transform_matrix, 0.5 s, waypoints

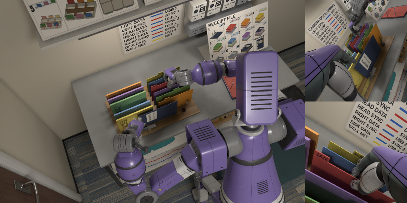R 552 173 150, 4 9 -99, 99 11 5, 0, tips 16 42 123, 23 54 124, 6 54 124, -10 40 61. L 240 420 301, 0 0 -100, -86 51 0, 96, tips 15 12 123, 21 -106 124, 4 -106 125, -13 -107 122. Base. Camera -188 450 1432, 45 -11 -89, -30 -95 -4
right matrix: -0.114 0.993 0.041 0.552 0.990 0.110 0.094 0.173 0.089 0.051 -0.995 0.150; gripper: 0.000; thumb: 0.016 0.042 0.123; index: 0.023 0.054 0.124; middle: 0.006 0.054 0.124; ring: -0.010 0.040 0.061
left matrix: -0.505 -0.863 0.002 0.240 -0.863 0.505 -0.001 0.420 0.000 -0.002 -1.000 0.301; gripper: 0.096; thumb: 0.015 0.012 0.123; index: 0.021 -0.106 0.124; middle: 0.004 -0.106 0.125; ring: -0.013 -0.107 0.122
base: 0.000 0.000 0.000

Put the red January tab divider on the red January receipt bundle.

right matrix: -0.114 0.993 0.041 0.553 0.990 0.109 0.094 0.173 0.089 0.051 -0.995 0.219; thumb: 0.017 0.052 0.119; index: 0.023 0.050 0.123; middle: 0.006 0.049 0.122; ring: -0.010 0.042 0.056
left matrix: -0.500 -0.866 0.002 0.240 -0.866 0.500 -0.003 0.420 0.002 -0.003 -1.000 0.301
